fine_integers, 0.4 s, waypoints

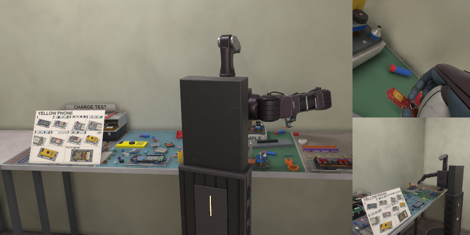R 641 -149 76, 1 1 -100, 94 33 2, 8, tips 14 22 91, 16 47 92, 5 37 57, -8 35 50, -18 34 45. Base. Camera -1302 -463 669, 86 44 -26, 44 -89 -5
64054,-14901,7571,18194,25544,232,767,1423,2150,9085,1567,4699,9210,517,3656,5690,-806,3516,5029,-1764,3377,4545,0,0,0

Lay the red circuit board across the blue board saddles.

63930,-14719,7686,18173,25524,223,423,1463,2336,8948,1662,4373,9046,515,3659,5745,-826,3401,5137,-1712,3327,4577,-2979,5264,-632
